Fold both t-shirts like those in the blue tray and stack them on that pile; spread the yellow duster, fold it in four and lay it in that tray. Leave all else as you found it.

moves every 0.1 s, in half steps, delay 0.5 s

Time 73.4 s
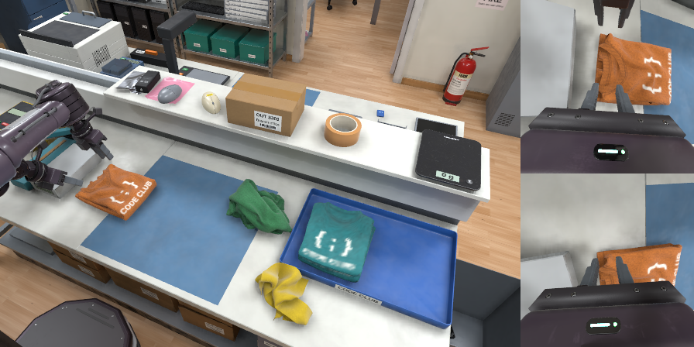C546 R354726492527596506587478456032e374627435 L337725460542580543587478456032e231694421

R518456486505500512503 L518454486507500514503
R518462486506500510500 L519458484505500512500
R515470489504500507500 L516468487504500507500
R508484494 L508482492
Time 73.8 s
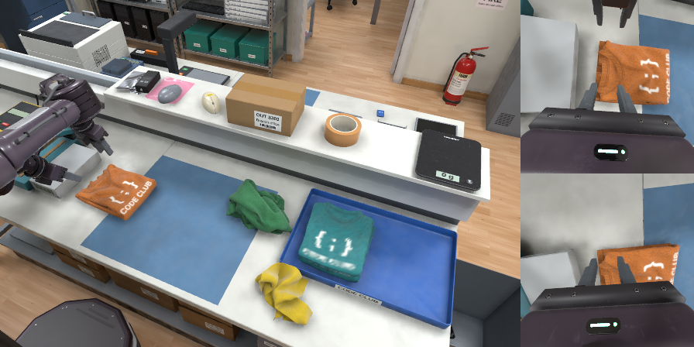C546 R355718491518598511589489455037e385623431 L339717459535581547588488455037e243684452

hold
hold
hold
hold
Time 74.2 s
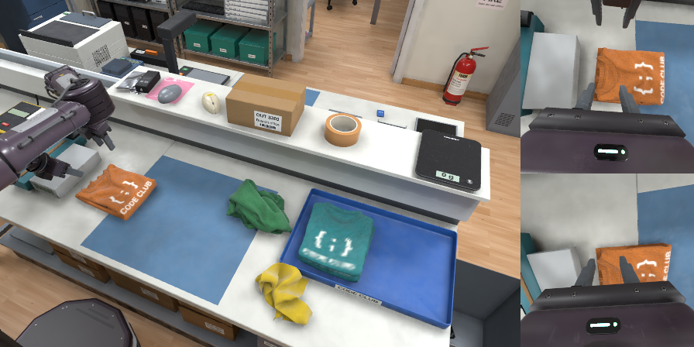C546 R359710489510598516589498455045e396619424 L343709457527582551589499455045e257669467

hold
B499497500
B496487500
B493475500
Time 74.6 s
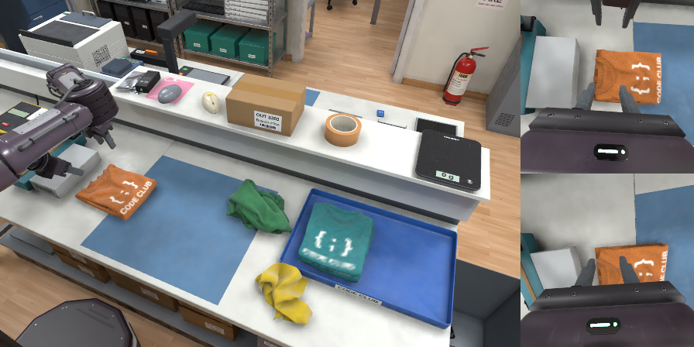C546 R360708489508598516589500455045e398618422 L344707456526582552589500455045e259668468

B490463501
B487454501
B485447501
B484444500
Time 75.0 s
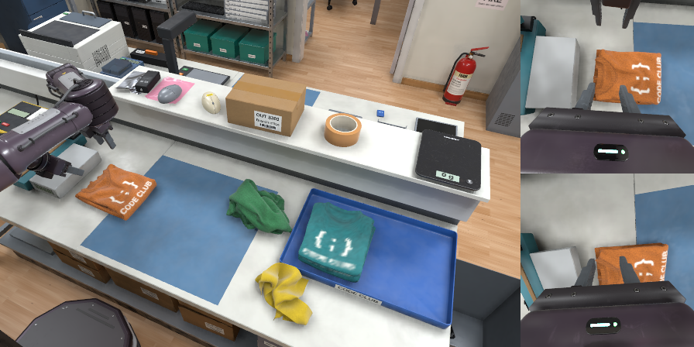C546 R361708489508598516589500455045e398618422 L344707456526582552589500455045e260668467

B484444501
B485448501
B487454501
B490462500
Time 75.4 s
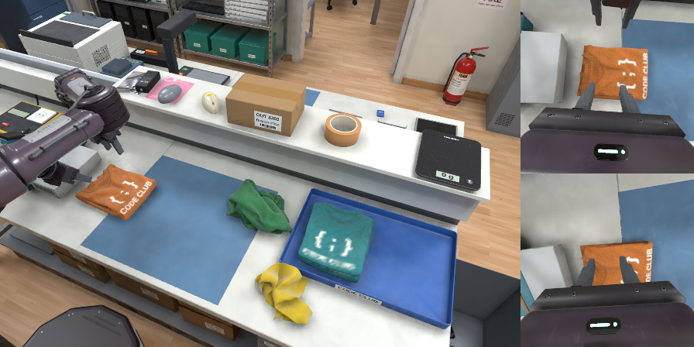C546 R372708479509598516589499455045e411618412 L356707447526582552589500455045e272668457

B493473500
B496485500
hold
hold
